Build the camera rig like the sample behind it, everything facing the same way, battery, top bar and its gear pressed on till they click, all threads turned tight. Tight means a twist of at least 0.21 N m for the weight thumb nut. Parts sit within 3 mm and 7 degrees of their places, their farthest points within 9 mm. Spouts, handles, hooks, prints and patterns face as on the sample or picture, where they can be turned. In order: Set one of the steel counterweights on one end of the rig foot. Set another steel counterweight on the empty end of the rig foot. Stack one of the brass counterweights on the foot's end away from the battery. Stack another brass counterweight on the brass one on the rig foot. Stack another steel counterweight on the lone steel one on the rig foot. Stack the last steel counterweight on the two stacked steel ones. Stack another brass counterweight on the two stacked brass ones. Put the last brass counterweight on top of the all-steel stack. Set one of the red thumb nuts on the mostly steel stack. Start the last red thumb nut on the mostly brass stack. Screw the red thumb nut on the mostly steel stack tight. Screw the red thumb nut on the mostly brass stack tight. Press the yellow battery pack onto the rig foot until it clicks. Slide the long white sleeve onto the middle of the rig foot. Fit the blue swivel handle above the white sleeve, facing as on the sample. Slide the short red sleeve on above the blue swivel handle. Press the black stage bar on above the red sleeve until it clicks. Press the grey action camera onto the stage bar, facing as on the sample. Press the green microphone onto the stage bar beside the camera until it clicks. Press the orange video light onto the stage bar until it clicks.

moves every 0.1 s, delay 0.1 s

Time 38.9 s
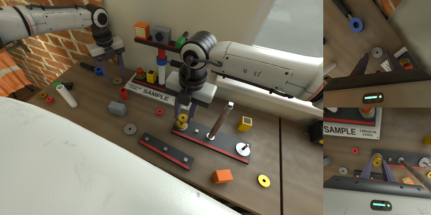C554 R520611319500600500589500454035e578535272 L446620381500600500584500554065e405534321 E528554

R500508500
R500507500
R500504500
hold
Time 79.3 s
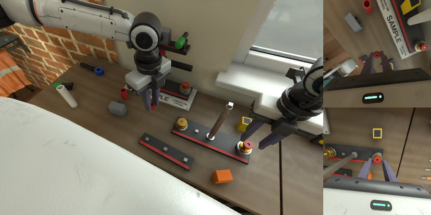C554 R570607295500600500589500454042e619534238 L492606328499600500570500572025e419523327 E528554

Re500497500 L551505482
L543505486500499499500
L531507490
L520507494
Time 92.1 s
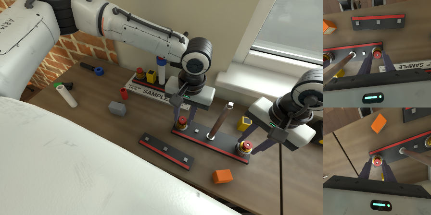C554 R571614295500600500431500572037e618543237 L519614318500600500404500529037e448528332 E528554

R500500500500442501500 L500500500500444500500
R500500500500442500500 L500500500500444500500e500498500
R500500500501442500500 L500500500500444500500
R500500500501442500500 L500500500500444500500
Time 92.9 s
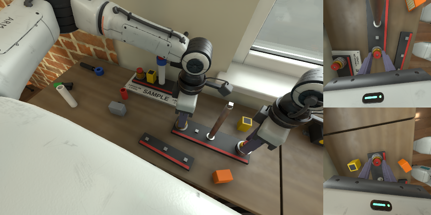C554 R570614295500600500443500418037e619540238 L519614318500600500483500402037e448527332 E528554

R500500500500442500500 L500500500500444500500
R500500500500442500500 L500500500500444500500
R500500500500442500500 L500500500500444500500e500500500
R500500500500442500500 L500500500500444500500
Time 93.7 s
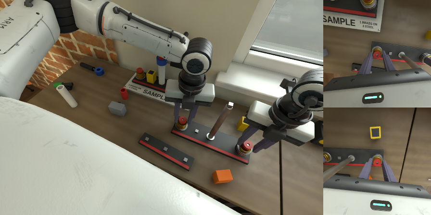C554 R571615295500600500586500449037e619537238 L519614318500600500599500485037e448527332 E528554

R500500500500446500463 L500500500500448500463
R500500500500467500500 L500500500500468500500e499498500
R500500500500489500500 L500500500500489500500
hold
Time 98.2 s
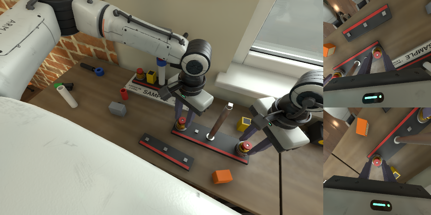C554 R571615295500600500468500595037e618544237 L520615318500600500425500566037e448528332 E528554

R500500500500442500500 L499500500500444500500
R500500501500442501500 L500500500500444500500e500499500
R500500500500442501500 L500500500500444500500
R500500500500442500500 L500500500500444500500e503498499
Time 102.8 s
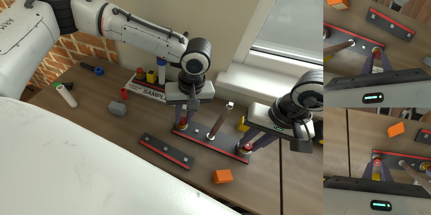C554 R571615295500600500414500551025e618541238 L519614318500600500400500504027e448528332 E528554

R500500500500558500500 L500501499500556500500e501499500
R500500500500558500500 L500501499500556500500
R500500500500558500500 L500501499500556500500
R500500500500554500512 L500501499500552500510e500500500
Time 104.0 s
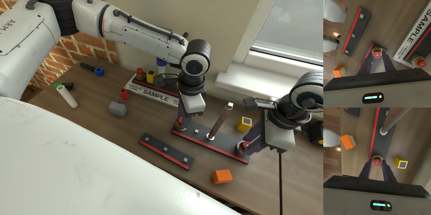C554 R571616295500600500534500594037e618545237 L519615318500600500479500598037e448529332 E528554

R500500500500444500500 L500500500500446500500
R500500500500442500500 L500499500500444500500
R500500500500442500500 L500500500500444500500e500499500
R500500500500442500500 L500500500500444501500
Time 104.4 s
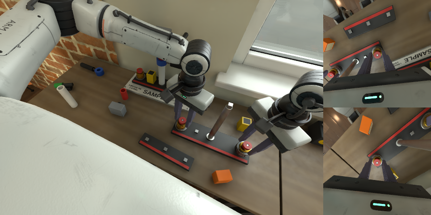C554 R571616295500600500458500591037e618544237 L519615318501600500418500558037e448529332 E528554

R500500500500442500500 L500500500500444501500e501499500
R500500500500442501500e500494502 L500500500500444500500
R500500500500442501500 L500500500500444500500e499499500
R500500500500442500500 L500499500500444500500
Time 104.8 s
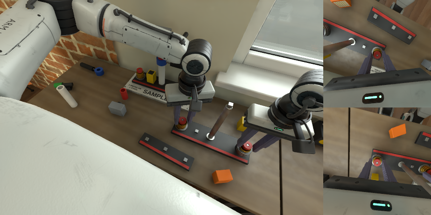C554 R570615295500600500403500525037e618541238 L519615318500600500403500477037e448528332 E528554

R500500499500442500500 L500500500500444500500e500499500
R500500500501442500500 L500501500500444500500
R500500500501442500500 L500500500500445500500e500499500
R500500500500442500500 L500500500500445500500
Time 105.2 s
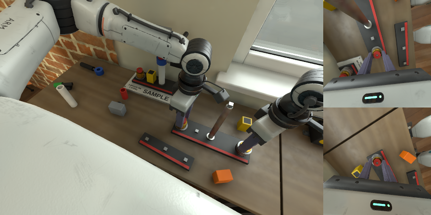C554 R570615295500600500419500441037e619540238 L519615318500600500453500412037e448528332 E528554

R500500500500442500500 L500500500500444500500e500498500
R500500500500442500500 L500500500500444500500
R500500500500442500500 L500499500500444500500
R500500500500442500500 L500500499499444500500e500500500
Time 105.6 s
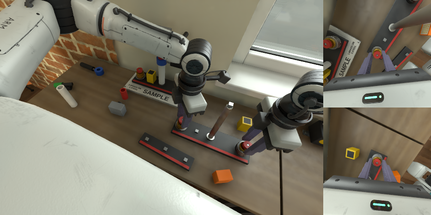C554 R571615295500600500494500400037e619539238 L519615318500600501535500406037e448527332 E528554

R500500500500442500500 L500500500499444500500
R500500500500442500500 L500500500500444500500e500499500
R500500500500442500500 L500500500500444500500
R500500500500442500500 L500500500500444500500e500499500
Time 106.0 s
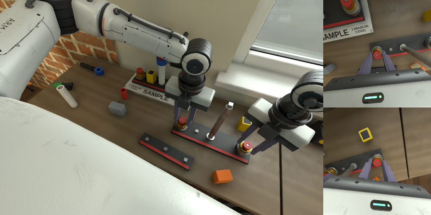C554 R571615295500600500573500432037e619538238 L519615318500600500594500465037e448528332 E528554

R500500500500442500500 L500500500500444500500
R500500500500446500463 L500500500500448500463e500499500
R500500500500467500500 L500500500500468500500
R500500500500489500500 L500500500500489500500
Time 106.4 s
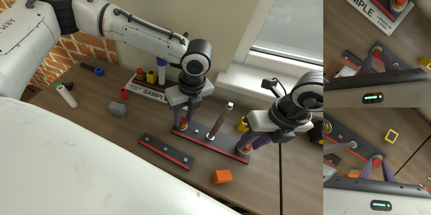C554 R571615295500600500600500501037e619537238 L519615318500600500593500537037e448528332 E528554

hold
hold
R500500500500500500500
hold
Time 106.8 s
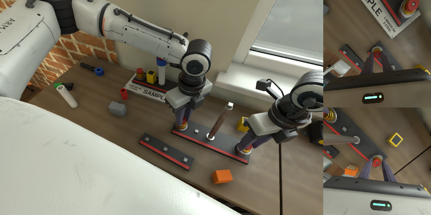C554 R571616295500600500598500520037e619537238 L519615318500600500584500554026e448528332 E528554

hold
hold
hold
R500500500500524500500 L500500500500523500500
R500500500500548500500e500499500 L500500500500546500500e499500500
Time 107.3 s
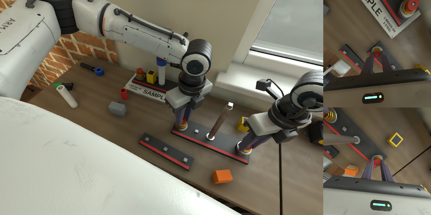C554 R571616295500600500598500520026e618537238 L519615318500600500585500553026e448528332 E528554

R500500500500556500500 L500500500500554500500
R500500500500557500500 L500500500500555500500e499498500
R500500500499558500500 L500500500500555500500
R500500500499557500500 L500500500500555500500
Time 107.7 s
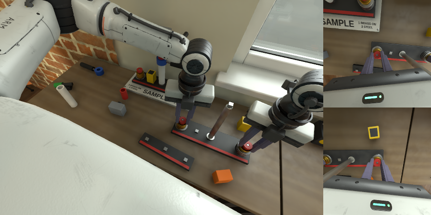C554 R570615295500600500584500445026e619537238 L519615318500600500598500481026e448527332 E528554

R500500500499557500500 L500500500500555500500e500500500
R500500500499557500500 L501500500500555500500
R500500500499557500500 L501500500500555500500
R500500500499558500500 L501500500500555500500e500499500
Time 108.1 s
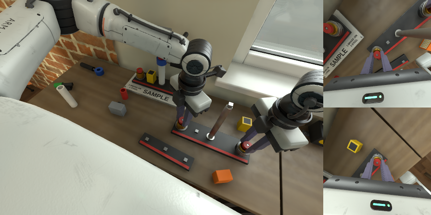C554 R570615295500600501501501400026e619539238 L519615318500600500543500410026e448528332 E528554

R500500500499558500500 L500500500500555500500
R500500500499554500500e499500502 L500500500500553500500
R500500500499541500500 L500500500500540500500
R500500500499527500500 L501500500500526500500
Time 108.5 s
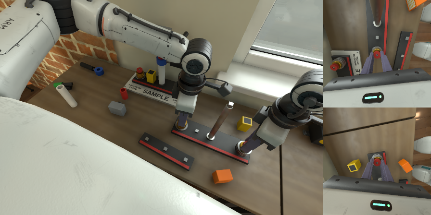C554 R571615295500600500428501431026e619539238 L519614318500600500465500406026e448527332 E528554

R500500500500520501500 L501500500500519500500e501498500
R500500500500519501500 L500500500500518500500
R500500500500519501500 L500500500500518500500
R500500500500521500500 L500500500499520500500
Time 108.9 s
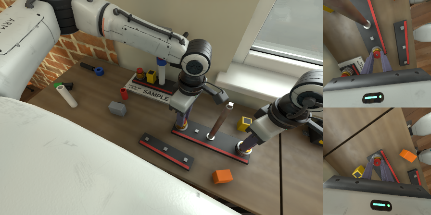C554 R571615295500600500411500454026e618540238 L519615318500600501441500419026e448528332 E528554

R500500499500535500500 L500500500500533500500
R500500499500549501500 L500500500500547500500e501499500
R500500499500556501500 L500500500500554500500
R500500500500555500500 L500500500500553500500
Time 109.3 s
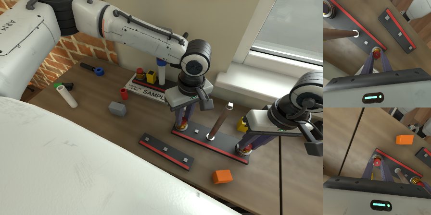C554 R571616295500600500401500515026e618542237 L519616318500600500406500467026e448529332 E528554

R500500500500541500500 L500500500500539500500e500499500
R500500500500526500500 L500500500500525500500
R500500499500520500500 L500500499500520500500
R500500499500519500500 L500500499500519500500
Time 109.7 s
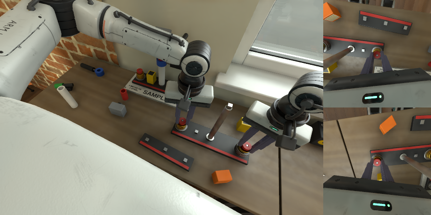C554 R571616295500600500425500566026e618543237 L519616318500600500402500520026e448529332 E528554

R500500500500519500500 L500500499500518500500
R500500500500521500500 L500500500500520500500
R500500500500535500500 L500500500500533500500
R500500500500546500500e501501500 L500500500500544500500e501498500
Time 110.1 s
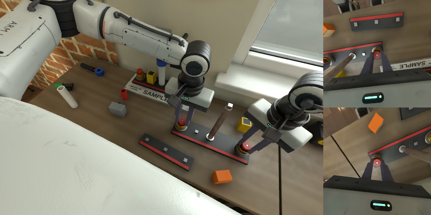C554 R571616295500600500451500587026e618544237 L519616318500600500413500550026e448529332 E528554

R500500500500536500500 L500500500500536500500
R500500500500521500500 L500500500500521500500
R500500500500513500500 L500500500500513500500
R500500500500512500500 L500500500500511500500
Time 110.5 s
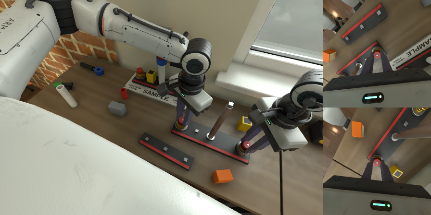C554 R571615295500600500495500600026e618544237 L519615318500600500444500583026e448528332 E528554

R500500500500512500500 L500500500500512500500
R500500500500512500500 L500501500500512500500
R500500500500512500500 L500501500500512500500
R500500500500512500500 L500501500500512500500
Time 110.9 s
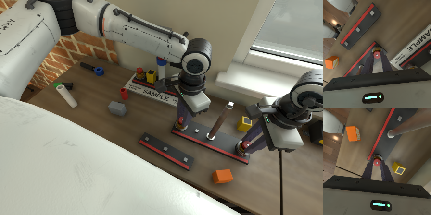C554 R571615295500600500511500599026e618544237 L519615318500600500457500591026e448528332 E528554

R500500500500512500500 L500501500500512500500
R500500500500512500500 L500501500500512500500
R500500500500512500500 L500501500500513500500e500498500
R500500500500511501500 L500501500500512500500
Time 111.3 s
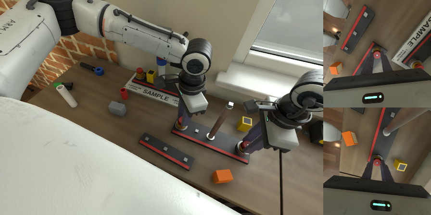C554 R571615295500600500527500596026e618545237 L519615318500600500473500596026e448529332 E528554

R500500500500508501500 L500501500500508500500
R500500500500498500500 L500500500500498500500
hold
hold
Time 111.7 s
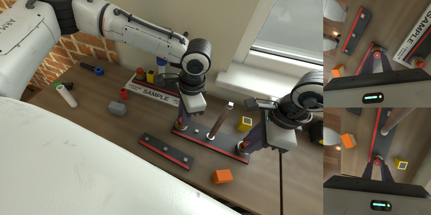C554 R571615295500600500531500595026e618545237 L519615318500600500477500597026e448528332 E528554

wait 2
L500500500500502500500
L500500500500504500512
hold
L500500500500503500500
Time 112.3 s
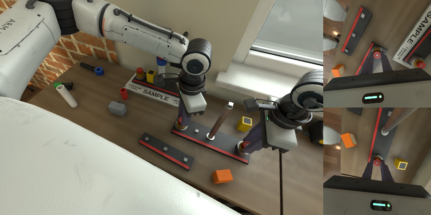C554 R571615295500600500531500595026e618545237 L519615318500600500478500598025e448528332 E528554

hold
L500500500500498500500
L500500500500479500500
L500500500500459500500
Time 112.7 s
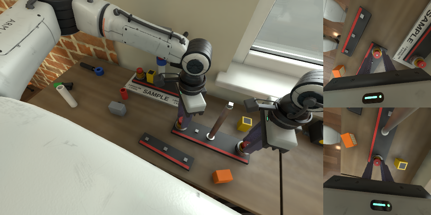C554 R571615295500600500531500595026e618545237 L519615318500600500479500598037e448528332 E528554

L500500500500450500500e500498500
L500500500500452500463
L500500500500470500500
hold
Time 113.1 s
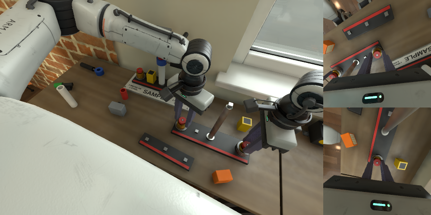C554 R571616295500600500531500595026e618545237 L519615318500600500423500563037e448528332 E528554

hold
hold
hold
hold
